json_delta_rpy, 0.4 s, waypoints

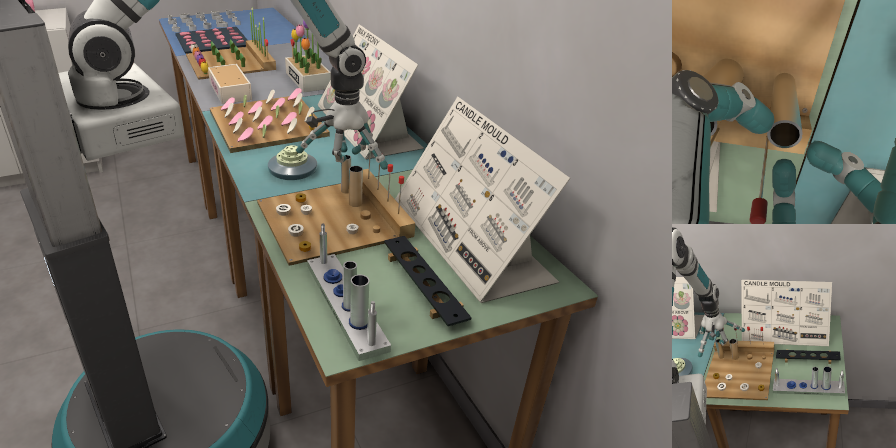R 565 -119 103, 0 0 -100, 82 57 0, 34, tips 0 -25 133, 112 -37 129, 15 21 133, -15 20 132, -113 -37 129. Camera -177 -1219 799, 45 69 -56, 84 -54 0

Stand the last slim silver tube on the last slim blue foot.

{"arm": {"position": {"x": -0.5, "y": 0.1, "z": -15.0}, "rotation": {"roll": 0.2, "pitch": -0.1, "yaw": 0.3}, "grip": 0.16, "thumb": {"thumb_x": 0.0, "thumb_y": 4.5, "thumb_z": 0.0}, "index": {"index_x": -0.3, "index_y": 0.0, "index_z": 0.5}, "middle": {"middle_x": -2.5, "middle_y": -3.5, "middle_z": 0.0}, "ring": {"ring_x": 2.5, "ring_y": -3.5, "ring_z": 0.0}, "little": {"little_x": 0.3, "little_y": -0.3, "little_z": 0.3}}}
